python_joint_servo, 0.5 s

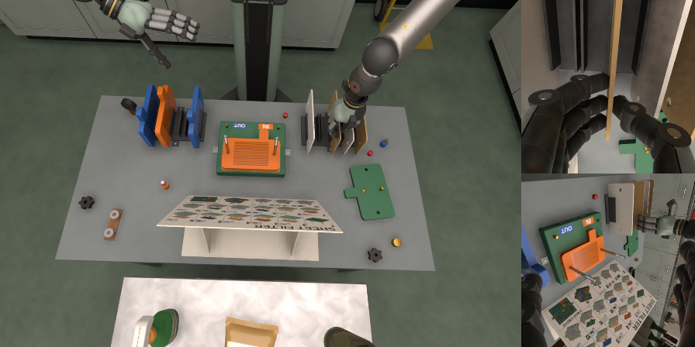R joints 106 85 -111 129 -43 28 54, 416 -195 330, 10 76 -64, -3 64 77, 126, tips 0 -75 145, 23 74 147, 0 74 147, -23 74 147. L joints 90 47 -115 99 -66 -3 52, 507 283 118, 0 0 -100, -1 100 0, 0, tips 0 11 145, 23 -7 147, 0 -7 147, -23 -6 147. Torso joints 864. Base. Camera 987 32 906, -37 1 -93, -4 100 3
right.servo_j([1.845, 1.487, -1.938, 2.248, -0.749, 0.481, 0.943])
right.gripper.move(0.126)
right.move_thumb(0.000, -0.075, 0.145)
right.move_index(0.023, 0.074, 0.147)
right.move_middle(0.000, 0.074, 0.147)
right.move_ring(-0.023, 0.074, 0.147)
left.servo_j([1.579, 0.815, -2.007, 1.722, -1.145, -0.059, 0.900])
left.gripper.move(0.000)
left.move_thumb(0.000, 0.011, 0.145)
left.move_index(0.023, -0.007, 0.147)
left.move_middle(0.000, -0.007, 0.147)
left.move_ring(-0.023, -0.006, 0.147)
torso.move(0.864)
base.move(0.000, 0.000, 0.000)

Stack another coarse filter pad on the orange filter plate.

right.servo_j([1.803, 1.362, -1.968, 2.264, -0.645, 0.387, 1.026])
right.move_thumb(0.000, -0.075, 0.146)
right.move_index(0.023, 0.073, 0.147)
left.servo_j([1.644, 0.841, -1.974, 1.774, -1.220, -0.023, 0.926])
left.move_thumb(0.000, -0.021, 0.123)
left.move_index(0.023, 0.011, 0.137)
left.move_middle(0.000, 0.009, 0.137)
left.move_ring(-0.023, 0.011, 0.138)
